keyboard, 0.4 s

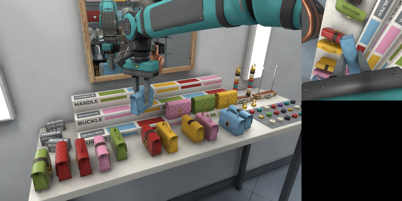R -34 264 651, 0 100 0, -86 0 51, 30. Base. Camera 436, -1 40 92, 100 1 0

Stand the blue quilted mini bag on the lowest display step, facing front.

> a53 f29 w14 e23 x10
